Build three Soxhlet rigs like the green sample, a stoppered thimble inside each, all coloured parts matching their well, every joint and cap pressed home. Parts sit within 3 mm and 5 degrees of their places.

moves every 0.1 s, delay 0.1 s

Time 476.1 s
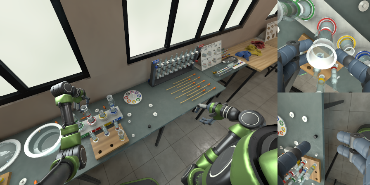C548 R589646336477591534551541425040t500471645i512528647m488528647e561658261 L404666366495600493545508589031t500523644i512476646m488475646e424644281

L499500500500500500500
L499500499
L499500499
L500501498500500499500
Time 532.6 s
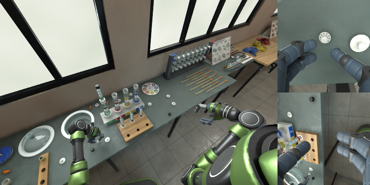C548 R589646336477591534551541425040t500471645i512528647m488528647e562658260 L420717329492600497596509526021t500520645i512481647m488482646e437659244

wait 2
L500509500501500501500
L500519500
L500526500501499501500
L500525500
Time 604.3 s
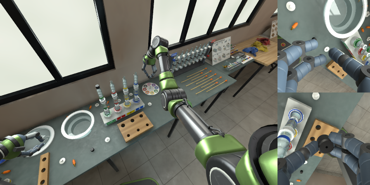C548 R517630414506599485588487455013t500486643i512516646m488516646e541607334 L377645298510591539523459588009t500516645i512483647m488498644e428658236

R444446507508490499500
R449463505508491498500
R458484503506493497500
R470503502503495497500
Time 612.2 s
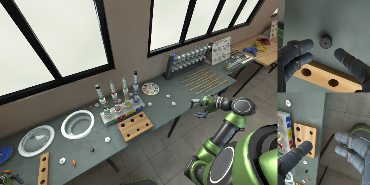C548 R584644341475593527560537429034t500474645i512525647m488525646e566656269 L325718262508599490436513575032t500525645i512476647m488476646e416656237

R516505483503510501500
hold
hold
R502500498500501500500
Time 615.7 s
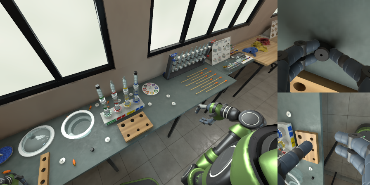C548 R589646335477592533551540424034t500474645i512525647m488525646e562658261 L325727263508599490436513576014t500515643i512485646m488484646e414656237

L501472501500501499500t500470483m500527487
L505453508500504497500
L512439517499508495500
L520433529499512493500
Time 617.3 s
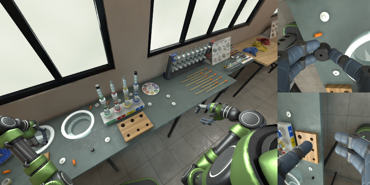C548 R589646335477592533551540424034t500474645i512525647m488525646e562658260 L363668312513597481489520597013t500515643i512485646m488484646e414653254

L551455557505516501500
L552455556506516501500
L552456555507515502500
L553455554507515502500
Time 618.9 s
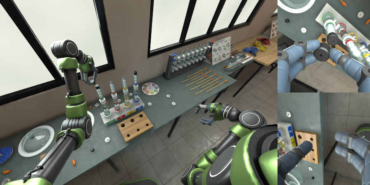C548 R589646335477592533551540424034t500474645i512525647m488525646e562658260 L433613380499600498548502588013t500515643i512486646m488484646e431622306

L557487541498509504500
L545507532495506503500
L532525523493504503500
L517533512494502503500
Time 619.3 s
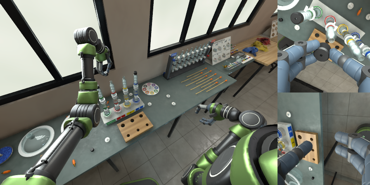C548 R589646334477592533551540424034t500474645i512525647m488525646e561658260 L450609392495600495556507583013t500515643i512486646m488484646e441609314

L507532505496501502500
L502522500498500501500
L500512499
hold
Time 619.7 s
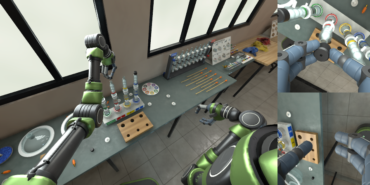C548 R589646334477592533551540424034t500474645i512525647m488525646e562658260 L454619394493599489556513582013t500515643i512486646m488484646e445609314

hold
Li500528485m500528485
hold
hold
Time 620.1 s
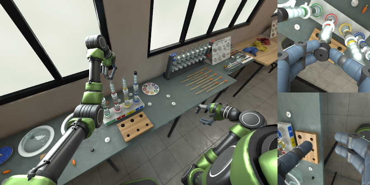C548 R589646334477592533551540424034t500474645i512525647m488525646e562658260 L454620395493599489556513582013t500515643i512486646m488484646e445610314

hold
L497499498
hold
hold
hold
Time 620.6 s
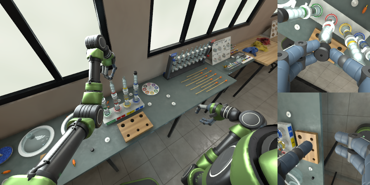C548 R589646334477592533551540424034t500474645i512525647m488525646e562658260 L454619395493599490556513582013t500515644i512486646m488484646e445610314

hold
L499500498499500500500
L498503498
L498505498498500501500
L498507498498500501500
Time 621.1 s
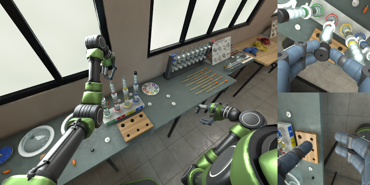C548 R589646334477592533551540424034t500474645i512525647m488525646e562658260 L453620394492599489556514582013t500515644i512486646m488484646e444610314

L498507498498500501500
L499507498
L499507498499500501500
L499507498
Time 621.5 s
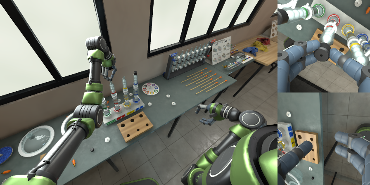C548 R589646334477592533551540424034t500474645i512525647m488525646e562658260 L453622394491599487556516581013t500515644i512486646m488484646e445610314

L499507498
L499506498
L499506498
L499506498t500472486m500528484
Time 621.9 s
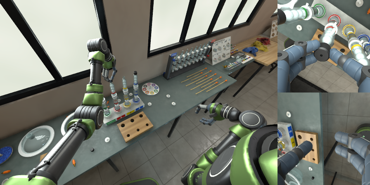C548 R589646334477592533551540424034t500474645i512525647m488525646e562658260 L453625394491599486556517581013t500515644i512486646m488484646e445611313

L498506498
L498506499
L499506499
L499507499
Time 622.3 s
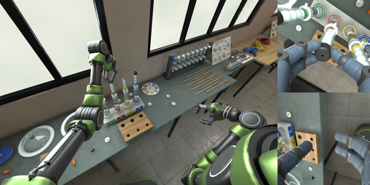C548 R589646334477592533551540424034t500474645i512525647m488525646e562658260 L453627394491599486556517581013t500517644i512487646m488485645e445612312

L499507498t500470484i500526486m500526486
L499507498
L499508498
L499510498
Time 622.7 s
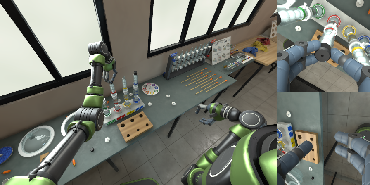C548 R589646335477592533551540424034t500474645i512525647m488525646e562658260 L453628394491599487556516581013t500516644i512487645m488485645e445613312

L499512499
L499513499
L499515498
L499515498t500469482i500525488m500525489
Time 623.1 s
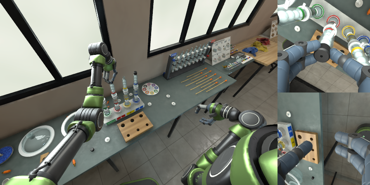C548 R589646335477591533551540424034t500474645i512525647m488525646e561658261 L453629395491599487556516581013t500515644i512487645m488484645e444613313

L499500500500500500500
L498500499499500500500
hold
hold
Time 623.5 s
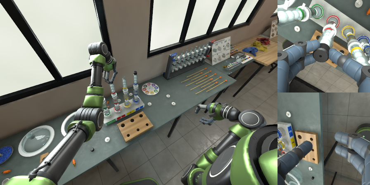C548 R589646335477592533551540424034t500474645i512525647m488525646e562658260 L453629395491599487556516581013t500514643i512486646m488483645e445613312

L499501497
hold
hold
hold
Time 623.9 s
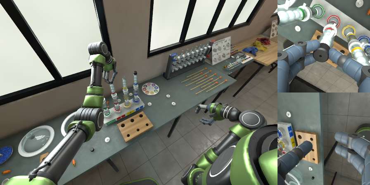C548 R589646335477592533551540424034t500474645i512525647m488525646e562658260 L453629395491599487556516581013t500514643i512486646m488483645e445613312

L499501498499500500500t500473485i500524488m500524489
L499500498t500487495i500511496m500511497
L499499498t500501500i500500501m500500501
L499498498t500502500i500499500m500498500
L499491498t500502500i500498500m500497500
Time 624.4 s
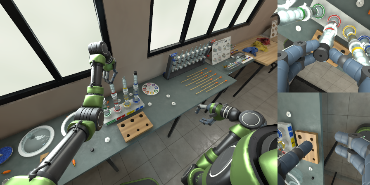C548 R589646335477592533551540424034t500474645i512525647m488525646e562658260 L453629394490599486556517581015t500515643i512484647m488482646e445613312

L499481497t500502499i500497499m500496499
L498468495504500499500t500506501i500492500m500494500
L496461490507500498500t500508501i500492500
L492467479510499497500t500506502i500494500m500497501
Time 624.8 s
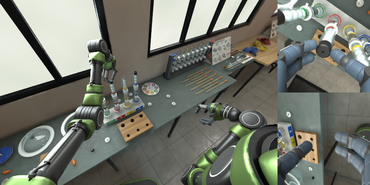C548 R589646334477592533551540424034t500474645i512525647m488525646e562658260 L453624394491599486556517581023t500519643i512481646m488478646e445611313

L488479467511499496500
L482501453510498496500
L477519443508497497500
L474538439505495497500t500501500
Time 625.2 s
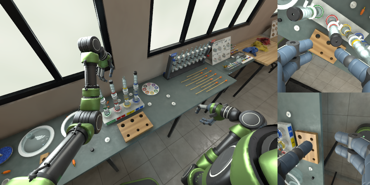C548 R589646334477592533551540424034t500474645i512525647m488525646e562658260 L450616386494600498555505583033t500525645i512475646m488475647e442618309

L474549440502494498500
L474558444500493498500
L474562447499493499500
L474564449497492499500
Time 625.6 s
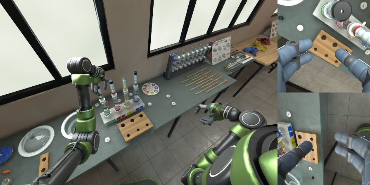C548 R589646335477592533551540424034t500474645i512525647m488525646e562658260 L442630368497600503551499586034t500526645i512475646m488475647e438637292

L473564451496490499500
L473564452496489499500
L473565453495487499500
L473565453495487499500
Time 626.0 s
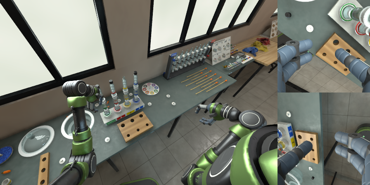C548 R589646335477592533551540424034t500474645i512525647m488525646e562658260 L434650353498600499542501591034t500526645i512475646m488475647e436650272

L473565453495486499500
L473565453495486500500
L473566454495486500500
L474566454495486501500
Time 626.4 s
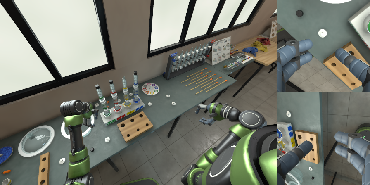C548 R589646335477592533551540424034t500474645i512525647m488525646e562658260 L425671339500600494528506596034t500526645i512475646m488475647e436657252

L475567455495486501500
L477569457496486502500
L478569460497486502500
L483568467498488502500
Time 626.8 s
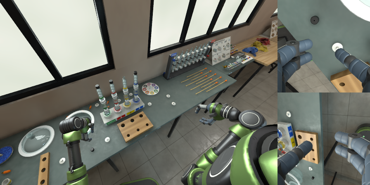C548 R589646335477592533551540424034t500474645i512525647m488525646e562658260 L417692325501599488513511599034t500526645i512475646m488475647e440660236

L487562475499491502500
L492551485499494502500
L496538492
L499523496500498500500
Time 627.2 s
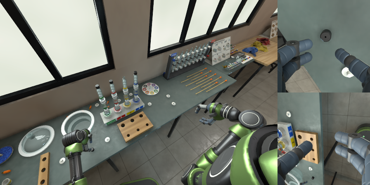C548 R589646335477592533551540424034t500474645i512525647m488525646e562658261 L412713317501599486501514599034t500526645i512475646m488475647e443660227

hold
hold
hold
hold
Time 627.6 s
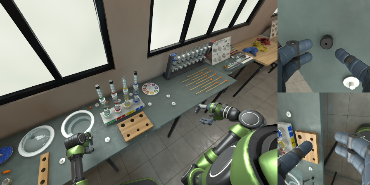C548 R589646335477592533551540424034t500474645i512525647m488525646e562658260 L412718316501599486499514599034t500526645i512475646m488475647e443660226

hold
hold
L500499500
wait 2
L500509501501500501500t500499500i500501500m500502500
L499519503t500494498i500505499m500506498
L499526502t500498500i500502500m500502500
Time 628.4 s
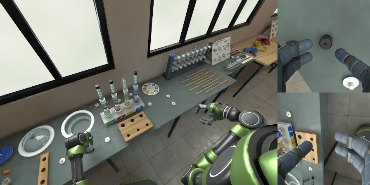C548 R589646335477592533551540424034t500474645i512525647m488525646e562658261 L412719316500599487499513599033t500526645i512475646m488476647e443660226

L499526501t500493498i500505499m500506499
L500518500t500502501i500498501m500498501
L500510499i500498501
hold
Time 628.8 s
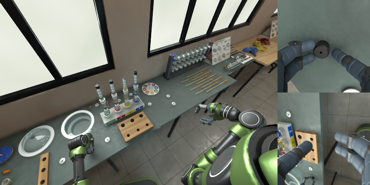C548 R589646335477592533551540424034t500474645i512525647m488525646e562658260 L412727317500599487499513599027t500522644i512478646m488479646e443660227

Lm500498500
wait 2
Lt500496500i500505500m500505500
hold
Lt500496500i500506500
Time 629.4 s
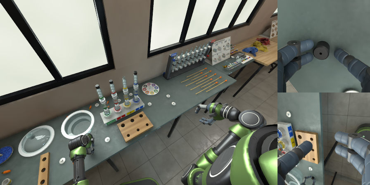C548 R589646335477592533551540424034t500474645i512525647m488525646e562658261 L412727317500599487499513599030t500524645i512477647m488477646e443660227

Lt500496500i500506500m500505500
Lt500496500i500506500m500505500
Lt500496500i500506500m500505500
Lt500499500i500502499m500501500
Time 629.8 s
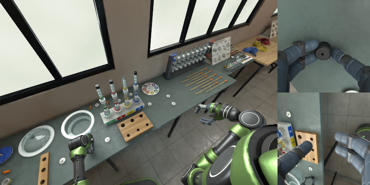C548 R589646335477592533551540424034t500474645i512525647m488525646e562658261 L412727317500599487499513599019t500519645i512483647m488483647e443660227

Lt500487494i500511495m500510496
Lt500474487i500520490m500519491
Lt500466479i500527486m500527486
L500493500500501501500t500468481m500526487
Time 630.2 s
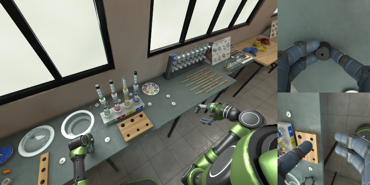C548 R589646335477592533551540424034t500474645i512525647m488525646e562658261 L412727317500599487499513599014t500517644i512485646m488485646e443660227

L500482500500503501500t500470482i500528486
L504465503499506502500t500471483
L509448509498511503500
L515436517498514503500
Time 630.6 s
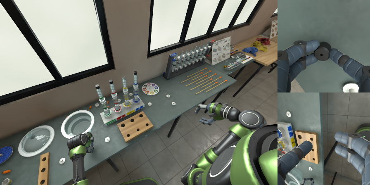C548 R589646335477592533551540424034t500474645i512525647m488525646e562658261 L412721317498599487503513599013t500515643i512485646m488485646e443660226

L521430526498515502500
L526430532499514500500
L530431537500513498500
L532433540501513497500
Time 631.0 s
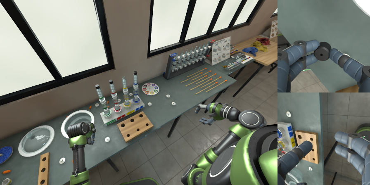C548 R589646335477592533551540424034t500474645i512525647m488525646e562658261 L419700325493599486518515597013t500516643i512485646m488485646e441660233

L533434541502512497500
L534435542502512498500
L535435543503512498500
L536436543504511499500
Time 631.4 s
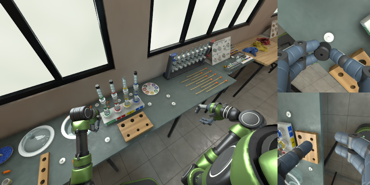C548 R589646335477592533551540424034t500474645i512525647m488525646e562658260 L429679339494599489531513594013t500516643i512485646m488485646e438658248

L536436544504511499500
L536437544504511500500
L536437545504511500500
L536438545503511500500
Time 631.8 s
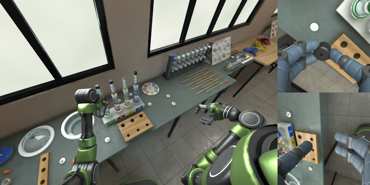C548 R589646335477592533551540424034t500474645i512525647m488525646e562658260 L441659353493600493543509590013t500516643i512485646m488485646e439652267

L535439546502510500500
L535440548501509500500t500471484i500528485m500527486
L534440549500508500500
L533441551500507499500
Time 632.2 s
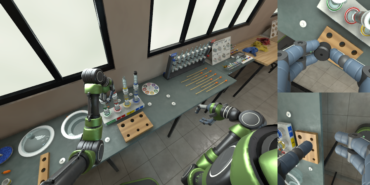C548 R589646335477592533551540424034t500474645i512525647m488525646e562658260 L452640368492600496552508585013t500516643i512485646m488485646e443641287

L532442552499505499500
L532443554
L531445556500502499500
L530452556
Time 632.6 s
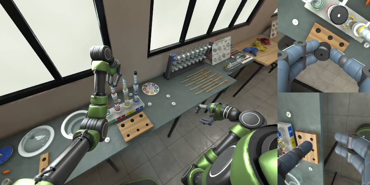C548 R589646335477592533551540424034t500474645i512525647m488525646e562658260 L463622385493600495557509582013t500516643i512485646m488485646e449623305

L527463554500501499500
L522481547499500499500
L516501536497499500500
L509517523497499500500
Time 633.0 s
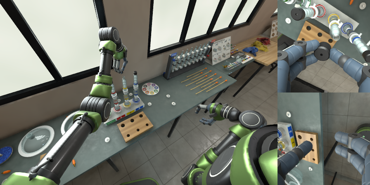C548 R589646334477592533551540424034t500474645i512525647m488525646e561658260 L472612402493600493558510581013t500516643i512485646m488485646e454601317

L504526512497499500500
L501524504
hold
L499507498
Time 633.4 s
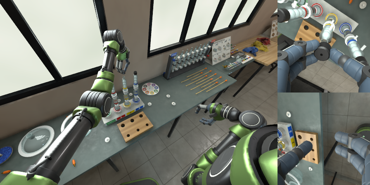C548 R589646334477592533551540424034t500474645i512525647m488525646e561658260 L474618406493599489557513581013t500516643i512485646m488485646e455595319

hold
hold
Lt500472485i500529485
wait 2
L498499498
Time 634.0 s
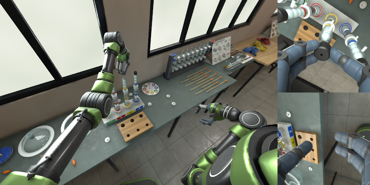C548 R589646334477592533551540424034t500474645i512525647m488525646e562658260 L474620406493599490557513581013t500516643i512485646m488485646e455596319

hold
L498499497
hold
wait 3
L499502498499500501500
